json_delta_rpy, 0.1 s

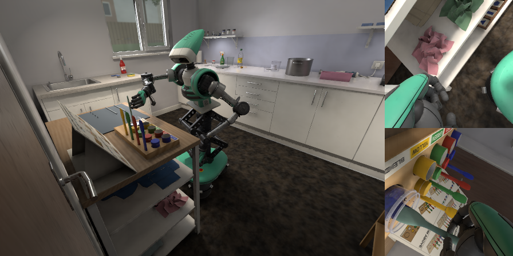R 592 202 1003, 96 11 -24, -12 99 -1, 1, tips 18 34 106, 19 56 108, 7 44 64, -10 43 56, -22 42 51. L 173 334 515, -43 0 -90, -90 0 43, 12, tips 17 -28 107, 18 -67 108, 6 -43 74, -10 -40 66, -22 -39 59. Base. Camera 669 1226 1347, -38 -80 -46, -90 44 -3

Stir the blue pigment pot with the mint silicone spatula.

{"right": {"position": {"x": -9.2, "y": -3.3, "z": 0.0}, "grip": 0.00}}
